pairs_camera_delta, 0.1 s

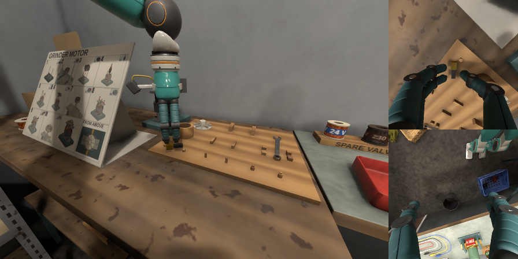R 393 81 -186, 0 92 39, -72 -27 64, 126, tips 0 -75 146, 12 74 147, -12 74 147. L -59 11 349, 0 92 39, -17 -38 91, 24, tips 0 22 145, 12 -20 147, -12 -20 147. Base. Head 44 23. Camera 199, 0 -92 -38

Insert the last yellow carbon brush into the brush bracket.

R: position x=+0 y=+0 z=+0 | L: position x=+0 y=+5 z=+2 rotation rx=+0.0 ry=-0.9 rz=-0.4 grip=+1 thumb thumb_x=+0 thumb_y=+1 thumb_z=+0 index index_x=+0 index_y=+1 index_z=+0 middle middle_x=+0 middle_y=+1 middle_z=+0 | base forward=+0 left=+0 turn_left=+0.0
